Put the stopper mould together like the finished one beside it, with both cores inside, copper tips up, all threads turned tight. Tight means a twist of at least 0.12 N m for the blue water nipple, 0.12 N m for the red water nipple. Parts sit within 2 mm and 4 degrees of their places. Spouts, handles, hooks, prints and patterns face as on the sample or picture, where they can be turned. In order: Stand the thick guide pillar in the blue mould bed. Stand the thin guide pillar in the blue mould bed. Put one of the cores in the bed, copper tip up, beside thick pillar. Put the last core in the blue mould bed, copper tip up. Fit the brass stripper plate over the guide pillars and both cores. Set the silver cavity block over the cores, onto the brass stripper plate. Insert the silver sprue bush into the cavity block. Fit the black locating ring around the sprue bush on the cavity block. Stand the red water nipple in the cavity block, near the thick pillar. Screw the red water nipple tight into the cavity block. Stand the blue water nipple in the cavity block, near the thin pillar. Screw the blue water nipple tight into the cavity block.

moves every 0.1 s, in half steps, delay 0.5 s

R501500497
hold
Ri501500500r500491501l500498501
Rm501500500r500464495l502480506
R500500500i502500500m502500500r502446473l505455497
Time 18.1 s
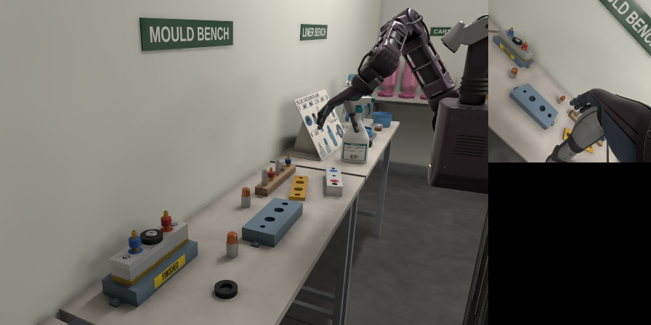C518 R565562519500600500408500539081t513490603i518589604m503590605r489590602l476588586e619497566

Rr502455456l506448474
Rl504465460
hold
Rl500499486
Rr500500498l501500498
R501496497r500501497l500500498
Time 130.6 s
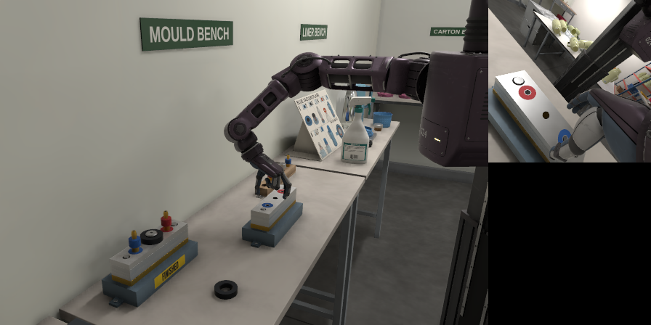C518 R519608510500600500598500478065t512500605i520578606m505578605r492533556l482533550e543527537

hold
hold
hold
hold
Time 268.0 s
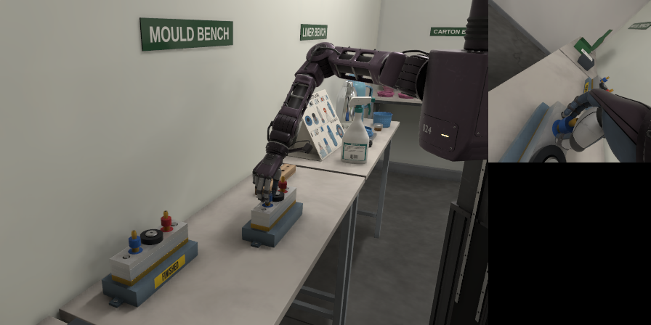C518 R518608507497600501450500413032t513517605i520561605m505562606r492534555l482533550e560520566

R502500499500414500500
R500500500500390500500
R499498498498380501500
R499498498500380500500e433508426
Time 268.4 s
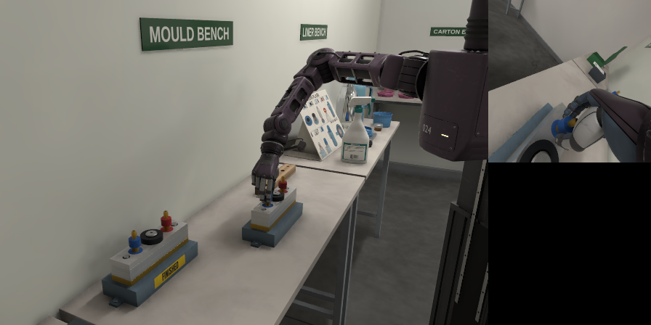C518 R518608507497600501470500405032t513517605i520561605m505562606r492534555l482533550e562525567

R500498500500380500500
R499498498501382502500e436480412
R501500497500386500500e435454397
R497498499503388501500
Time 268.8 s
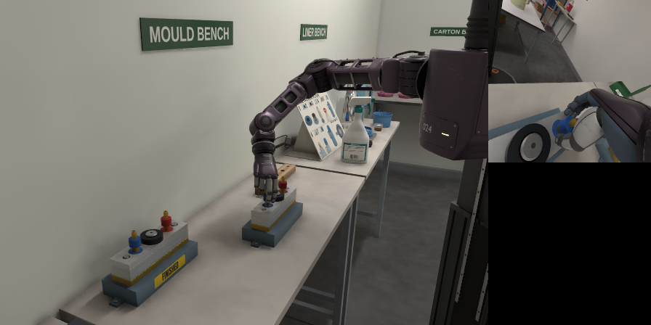C518 R518608507497600499522500402032t513517605i520561605m505562606r492534555l482533550e558533563

R497496502504386502500
R498496504504392502500e468446403
R499496503503412501500
R500496500503440501500e492480461
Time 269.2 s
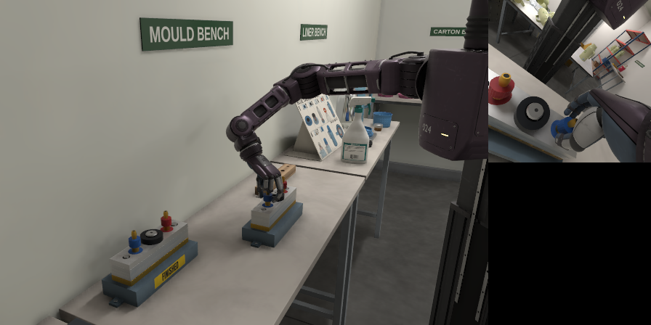C518 R518608507499600495586498448032t513517605i520561605m505562606r492534555l482533550e546534548

R501498502501470502500
hold
R502500499500498500500
hold
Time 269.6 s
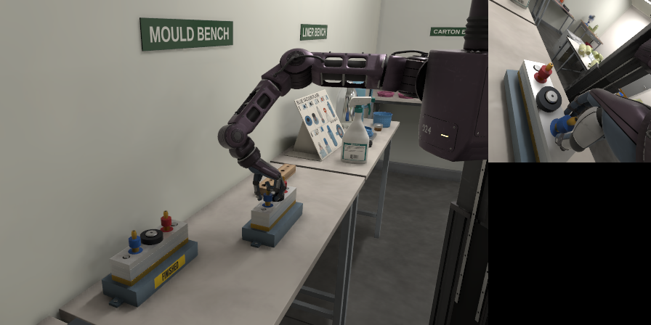C518 R517608507502600496598499521032t513517605i520561605m505562606r492534555l482533550e536522528

hold
R502498499t500505500i500495500m500494500
R502498499500502500500
R502498499500504500500t500505500i500495500m500494500
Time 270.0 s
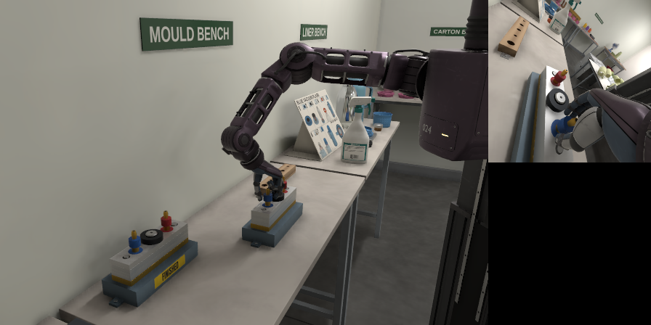C518 R517608507502600497588499547032t513517605i520561605m505562606r492534555l482533550e535520523

R503498498501506502500t500503499i500499500m500498499
R502498499501510502500t500508498i500497499m500496498r500500499l500500499
R502498499500518500500t501514496i500494498m500493497r500500497l501500498
R502500499500538500500t501510498i500496499m500494498
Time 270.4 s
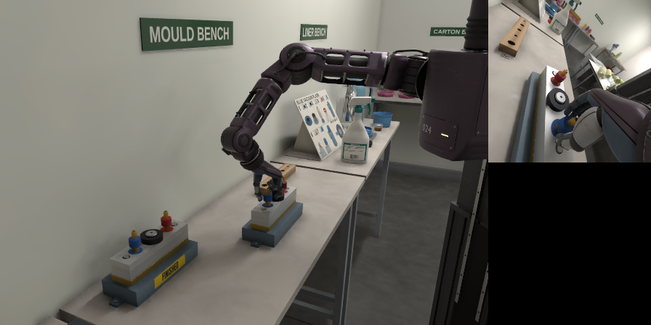C518 R517608507503600497588499547030t513518605i520561605m505561606r492534555l482533550e535520523

R504500500500562500500t501511497i499496499m500493497l501501498
R506500499500586500500t501511497i499495499m500492497r500500498l501500498e518528564
R506500499500606500500t501513496r500500498e530536589
R507500501500614500500t501514495i499494498r500500498l500500498
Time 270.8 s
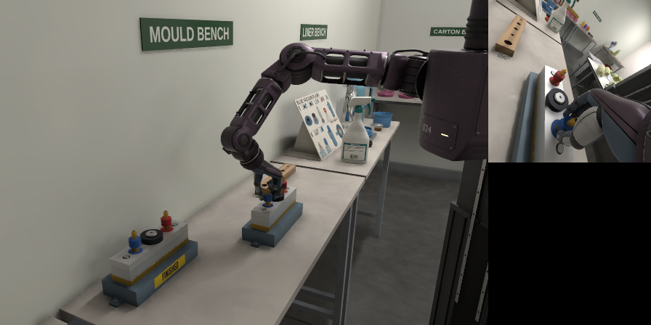C518 R517608507502600497590499544021t513523604i520556605m505557606r492534555l482533550e535520524

R506500499500618500500t501516495i499493498m500492497r500500498l500500498
R506500499500618500500t503518494m500491497r500500498
R507498496500618500500r500500498l500500498
R505498497500618500500r500501498
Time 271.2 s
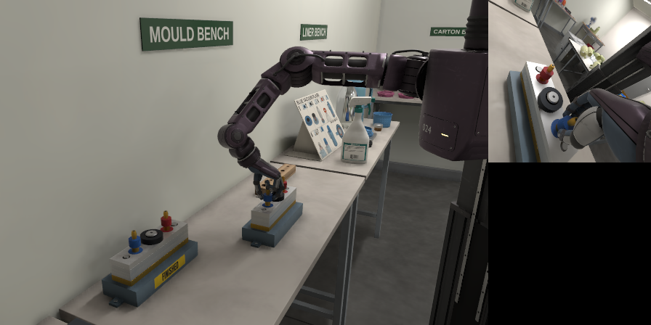C518 R517608507501600497600499507018t513524604i520555605m505556605r492534552l483533547e537523530

R505498497498618501500l500501499
R505500497499610503500
R505500497501602502500
R504500495501588502500e539496536
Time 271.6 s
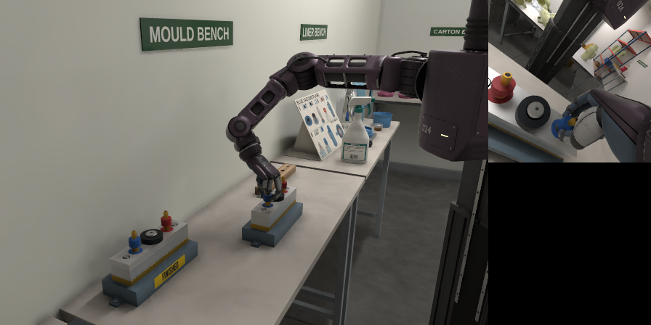C518 R517608507498600498567499426018t512524604i520554605m505555605r492533550l482533545e548526552

R504500495500570500500t503517494m499491496r500501499l500501499e539518536
R504500495498556501500
R504500495500548500500
R505500493500548500500
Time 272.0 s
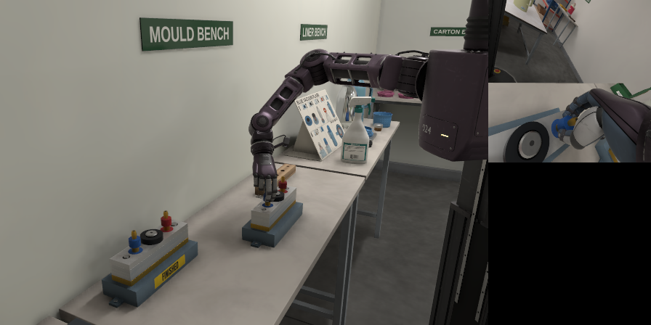C518 R517608507497600500497500400018t513525604i520554605m505556605r492534548l482534544e558523564

R503500494500558500500
R502500496501572502500e528556516
R502498495501582502500
R502498495501594502500
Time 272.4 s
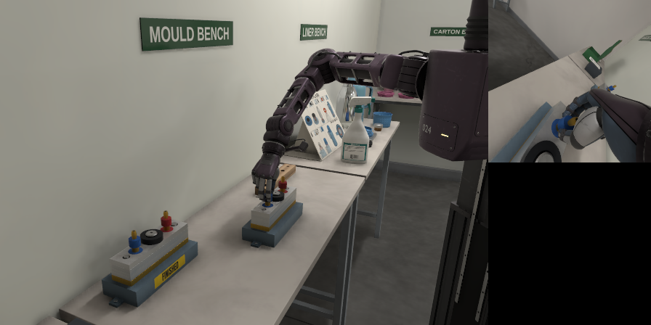C518 R517608507497600501455500411017t513525604i520555605m505556605r492535547l482535543e563525568

R499498494501606502500
R500498496502592503500
R500498496501566502500
R500498496503550501500i499492498r499501500
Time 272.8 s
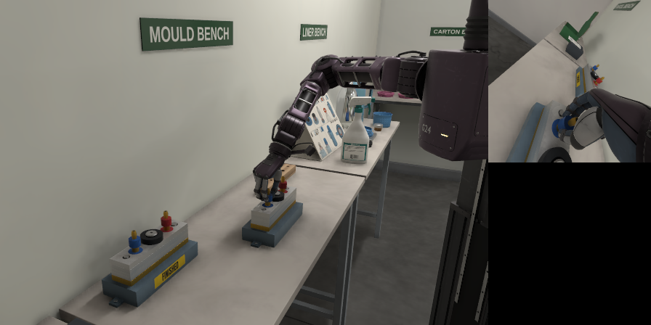C518 R518608507499600502424500435017t512525604i520554605m504556605r492535547l482535543e567531570

R500498496502544499500e468506468
R501500493500544500500e450470457
R502500492500550500500e426424430
R500500496502560499500e412398401
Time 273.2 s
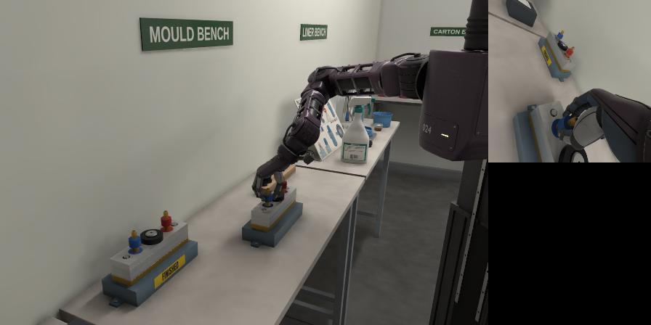C518 R517608506499600503400500494017t513525604i520555605m504556605r492535547l482535543e563538566

R499498498503570498500
R497496499503572501500e445430403
R499498498503568501500e460452413
R499496498502554499500e475468440
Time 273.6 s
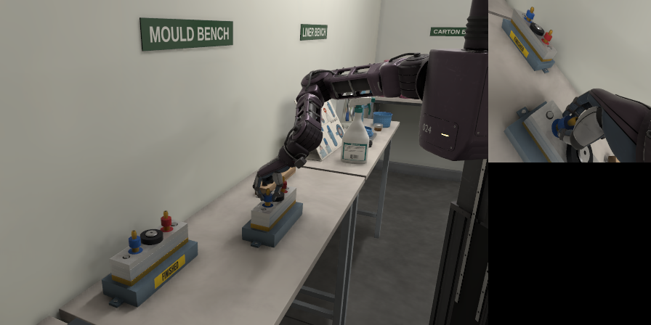C518 R517608506500600502404500527017t513525604i520554605m504556605r491536547l482535543e556539560

R499496498502530499500t504516495i498491497
hold
R502498499
hold
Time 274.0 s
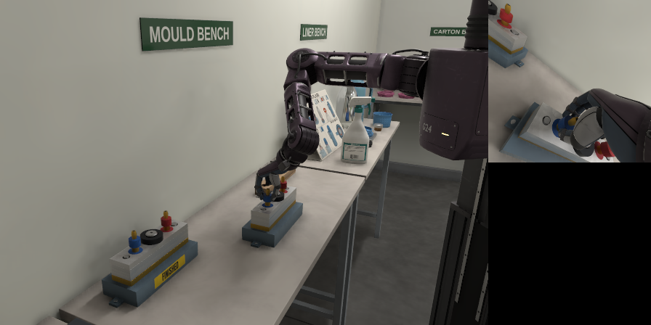C518 R517608506502600502424500565017t512525603i520555605m504556605r491536547l482535543e542523542

Rt503514496i499493498m500493498
Rt501505498i500497499m500497499
R502498496500498500500t500499500i500501500m500501500
R502498496500492500500t500497500i500503500m500503500
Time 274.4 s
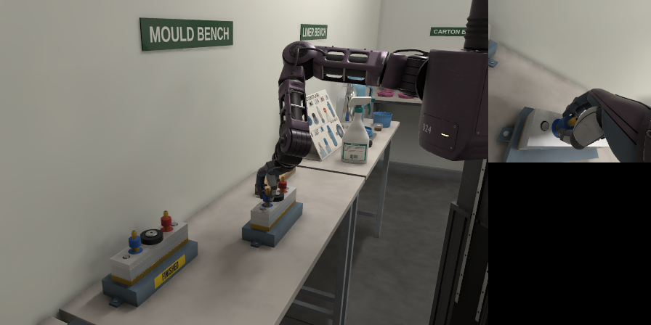C518 R517608506502600502443499582017t513525604i520554605m504556605r491536547l482535543e539519534

R502498496500482500500t500495500i500505500m500505500
R503498498500462500500
R503498498500442500500e513484527
R504500500500418500500t500498500r500500502l500499501
R504500500500400500500t499498500i500501500m501500500r500500503l500498505e541500580
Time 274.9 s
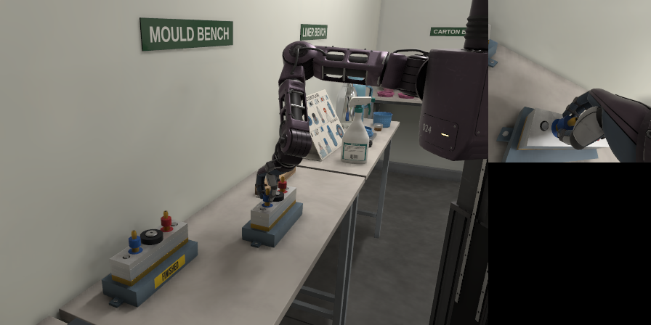C518 R517608506502600502442499581019t513524604i520555605m504556605r491536547l482535543e539519534

R506500499500390500500t499498501m501500500r500499503l500499503e562520610
R507500501500388500500i500501500r500498505e579538616
R507500501500388500500r500499503l501499502e587536609
R503498501500390500500m500501500r500500503l501499503e582532587
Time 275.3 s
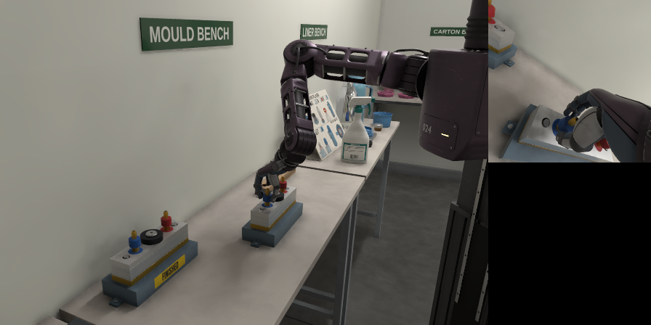C518 R517608506502600503425499566028t513519604i520560605m504561605r491536547l482535543e540518537

R501496502498406501500r500500502e558516554
R500498500498426501500e531502526
R500498500498440501500l500500501
R502500499500446500500r500500501l500500501e499482498
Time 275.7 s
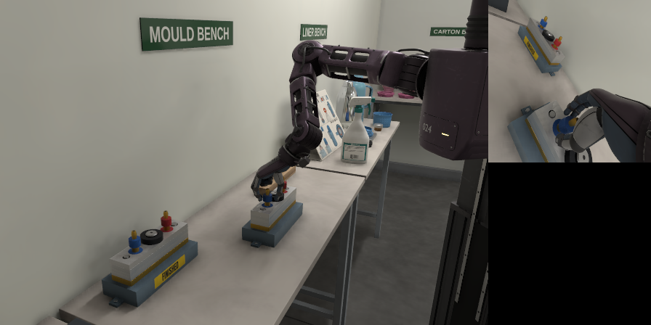C518 R517608506500600503400500500031t513517604i520561605m505561605r491535551l481534546e550520555

R500498500500452500500
R500498500498460501500r500499501
R500500500500464500500
R502500499500466500500e501512502
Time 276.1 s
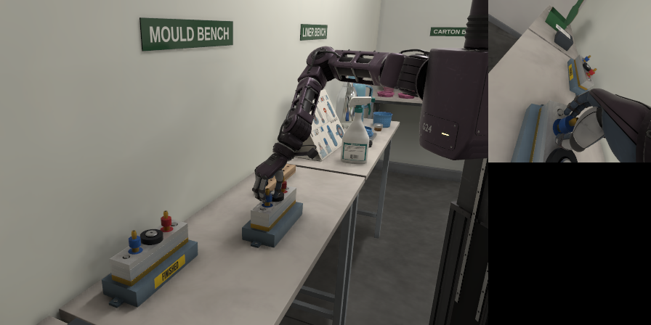C518 R518608506498600503423500436032t512517605i520561605m505562605r491534554l482533549e561522567

R501500497500466500500
R502498496500466500500
R503500498500452500500
R503500501500428500500
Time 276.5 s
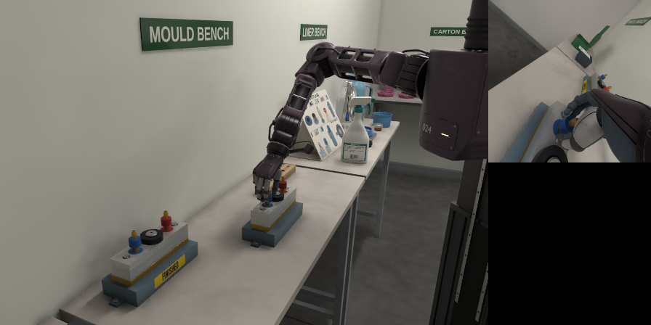C518 R518608507497600501447499415032t512517605i520561605m505562605r491534555l482532550e561520566

R503500501500406500500e483554482
R502498499498394501500
R502498499498390501500e447526447
R499496498500388500500
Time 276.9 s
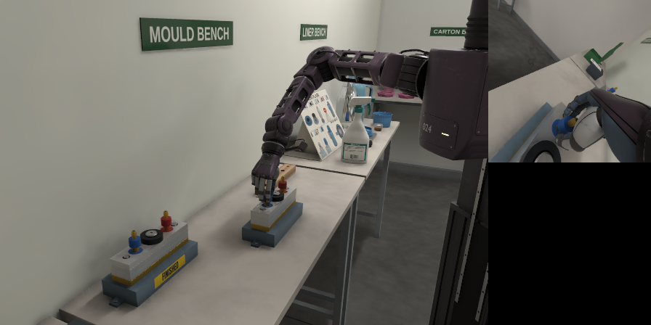C518 R517608507497600501464500407032t512517605i520561605m505562605r491533556l482532550e562524567

R499498498500386500500e435498422
R499498498500386500500e435484413
R499498498501386502500e432460401
R499498498503386501500e436438387
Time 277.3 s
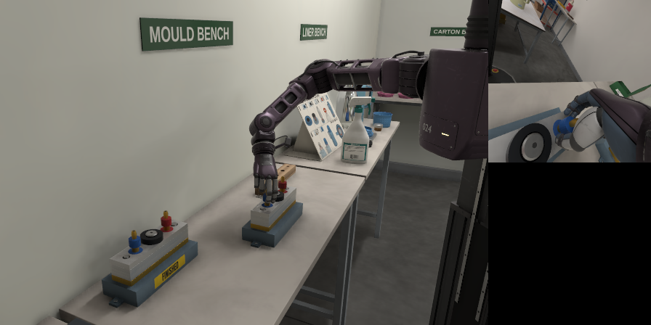C518 R518608507497600499521500402032t512517605i520561605m505562605r491533556l482532550e559533564

R498496501504392502500
R497496502504410502500
R499498503503434501500e483464438
R501498502502464499500
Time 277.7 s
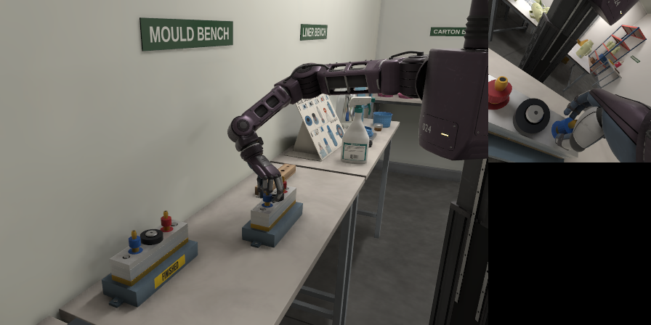C518 R518608507500600495587498451032t512517605i520561605m505562605r491533556l482532550e543532545

hold
R500498500501498502500
hold
Rt500503500i500498500m500498500
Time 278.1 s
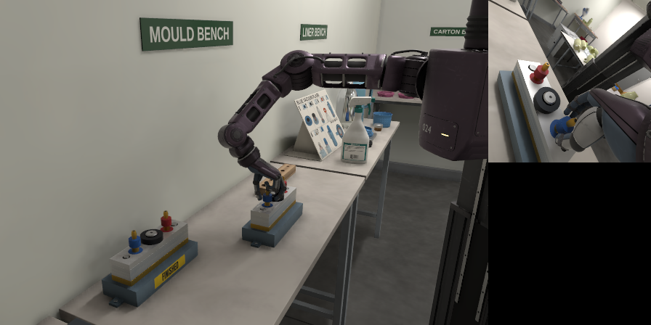C518 R517608507501600496599499511032t512517605i520561605m505562605r491533556l482532550e537524531

Rt500506500i500496500m500495500
R503498498500502500500
Rt500505500i500496500m500495500
R502500499500504500500t500502499i500501500m500499500
